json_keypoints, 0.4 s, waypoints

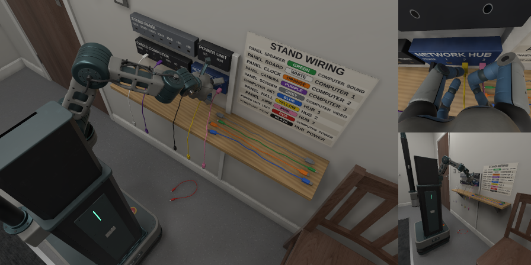R -240 -623 927, 13 -70 -70, -70 44 -57, 22, tips 0 -14 157, 21 0 124, 0 27 158, -26 0 158. Base. Camera -701 50 1693, 36 -49 -80, -80 -60 0
{"arm": {"points": [-255.5, -538.4, 1011.1, -225.6, -631.9, 939.1, -254.6, -613.7, 915.4], "thumb": [0.0, -14.2, 157.1], "index": [20.7, 0.0, 124.4], "middle": [0.0, 26.5, 157.9], "ring": [-26.3, 0.0, 157.9]}, "base": [0.0, 0.0, 0.000]}

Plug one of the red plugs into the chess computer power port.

{"arm": {"points": [-264.7, -495.1, 1031.4, -233.1, -586.0, 956.8, -262.8, -567.8, 933.7], "thumb": [0.0, -14.6, 157.4], "index": [20.8, 0.0, 124.5], "middle": [0.0, 26.6, 157.8], "ring": [-26.7, 0.0, 158.5]}}
